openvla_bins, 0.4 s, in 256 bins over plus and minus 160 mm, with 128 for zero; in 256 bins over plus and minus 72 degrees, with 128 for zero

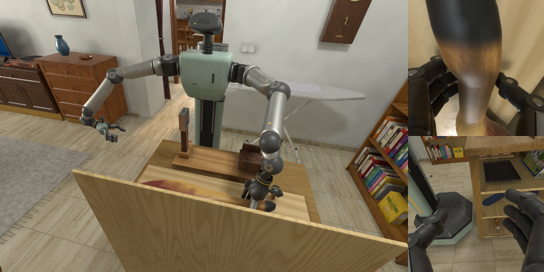R -567 -12 1245, 91 40 4, -22 57 -79, 76, tips 0 -48 145, 23 46 146, 0 46 147, -23 46 147. L 182 295 776, -26 84 48, -21 44 -87, 43, tips 0 32 145, 23 -29 147, 0 -29 147, -23 -29 147. Base. Camera 746, 4 -81 -59

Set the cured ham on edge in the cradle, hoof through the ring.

128 128 128 128 128 128 155 128 128 128 128 128 128 128 128 128 128 128 128 128 128 128 128 128 128 34 128 123 128 128 133 128 128 133 128 128 131 128 128 128 128
